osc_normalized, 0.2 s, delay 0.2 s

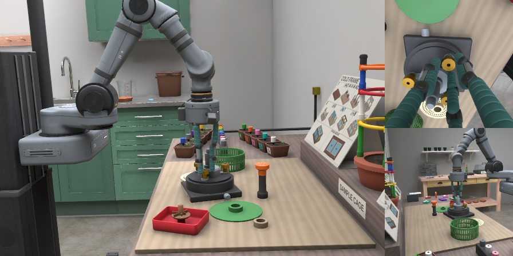R 494 -60 109, 0 0 -100, -50 -87 0, 30. Base. Camera 514 -1223 439, -4 98 -18, 100 4 -4

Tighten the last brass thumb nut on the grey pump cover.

[0.000, -0.001, -0.006, -0.001, 0.000, 0.021, 0.75, 0.000, 0.000, 0.000]
